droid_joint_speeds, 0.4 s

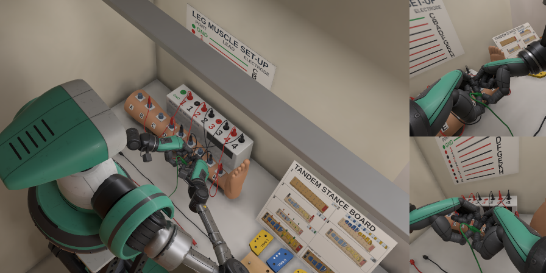R joints 32 54 -77 116 -21 -16 131, 378 4 987, 2 82 -58, 99 8 15, 1, tips 17 34 106, 18 56 109, 7 45 63, -10 43 56, -22 42 51. L joints -15 14 -22 125 22 -45 6, 380 3 995, 20 -46 -87, -88 31 -37, 2, tips 18 -32 106, 19 -54 108, 6 -44 73, -10 -40 65, -21 -39 59. Torso joints 417. Base. Camera -264 -632 2420, 44 38 -81, 71 -70 6

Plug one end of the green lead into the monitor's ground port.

[0.01, 0.04, 0.00, 0.03, 0.02, 0.01, 0.00, 0.95, -0.001, -0.017, 0.004, -0.002, 0.017, 0.004, 0.000, 0.000, 0.000, 0.000, 0.000, 0.000, 0.000, 0.000, 0.000, 0.00, 0.00, 0.00, 0.01, 0.00, -0.01, 0.00, 1.00, 0.000, -0.009, -0.005, 0.002, 0.011, -0.005, 0.000, 0.000, -0.007, 0.000, 0.000, -0.009, 0.002, -0.001, -0.006, 0.000, 0.000, 0.000, 0.000]
